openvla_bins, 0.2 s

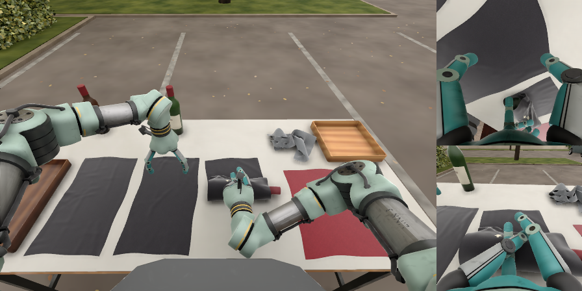R 54 96 698, -6 -53 85, 87 39 30, 30, tips 0 34 130, 13 13 155, -15 6 155. L -173 62 732, 0 71 71, 0 -71 71, 118, tips 0 67 147, 58 -33 147, -58 -34 147. Base. Head 0 45. Camera 1472, 0 -71 -71

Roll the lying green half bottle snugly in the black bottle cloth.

128 134 123 128 128 128 65 128 128 128 128 128 128 128 129 128 128 128 128 128 128 128 213 128 128 128 128 128 128 128 128 128 128 128 128 128 128
